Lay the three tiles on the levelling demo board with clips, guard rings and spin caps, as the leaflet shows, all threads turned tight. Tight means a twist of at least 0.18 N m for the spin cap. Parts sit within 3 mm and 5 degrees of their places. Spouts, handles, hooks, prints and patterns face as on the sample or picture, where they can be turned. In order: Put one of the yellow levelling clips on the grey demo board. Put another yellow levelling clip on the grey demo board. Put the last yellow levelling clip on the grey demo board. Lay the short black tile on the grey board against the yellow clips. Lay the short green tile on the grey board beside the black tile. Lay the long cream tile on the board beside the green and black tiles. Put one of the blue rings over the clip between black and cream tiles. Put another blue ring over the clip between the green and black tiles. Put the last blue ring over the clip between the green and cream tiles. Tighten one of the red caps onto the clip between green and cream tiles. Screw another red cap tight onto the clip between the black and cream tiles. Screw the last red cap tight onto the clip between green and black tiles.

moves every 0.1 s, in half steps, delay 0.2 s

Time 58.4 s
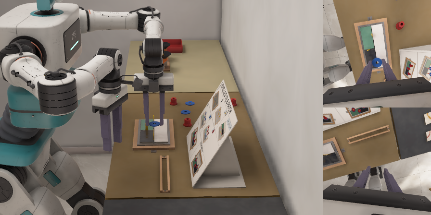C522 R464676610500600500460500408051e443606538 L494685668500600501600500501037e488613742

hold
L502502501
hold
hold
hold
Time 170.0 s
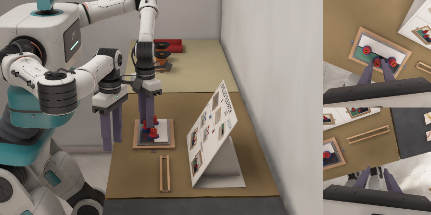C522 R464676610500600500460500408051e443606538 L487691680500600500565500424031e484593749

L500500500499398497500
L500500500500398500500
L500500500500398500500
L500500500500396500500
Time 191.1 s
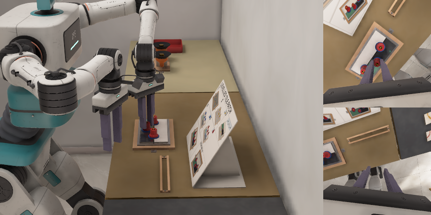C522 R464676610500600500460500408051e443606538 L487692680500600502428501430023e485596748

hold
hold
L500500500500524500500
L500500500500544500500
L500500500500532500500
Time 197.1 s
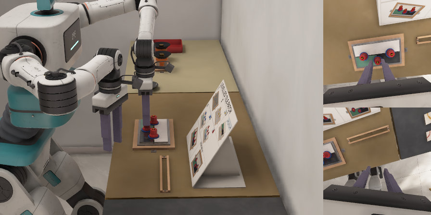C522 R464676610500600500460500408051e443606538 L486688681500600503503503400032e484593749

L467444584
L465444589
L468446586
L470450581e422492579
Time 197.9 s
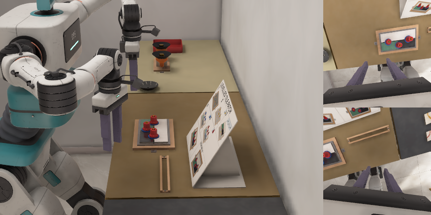C522 R464675610500600500460500408051e442606538 L475666712501600502503502400071e459587783

L499506504
L500504500
hold
hold
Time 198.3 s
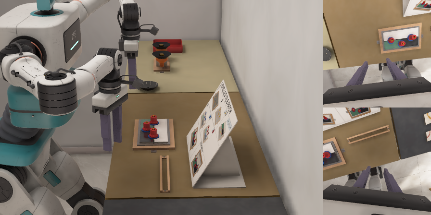C522 R464676610500600500460500408051e443606538 L474666715500600502503502400071e456588786

hold
hold
hold
hold
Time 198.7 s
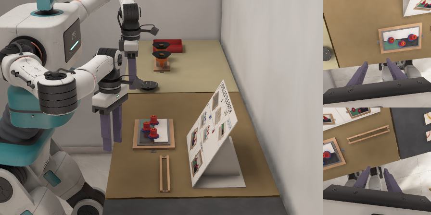C522 R464675610500600500460500408051e443606538 L474666715500600503503503400071e456588785

hold
hold
hold
hold
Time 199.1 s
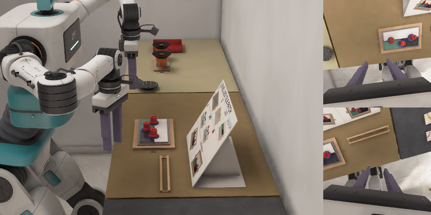C522 R464675610500600500460500408051e443606538 L474666715500600503503503400071e456588785

done
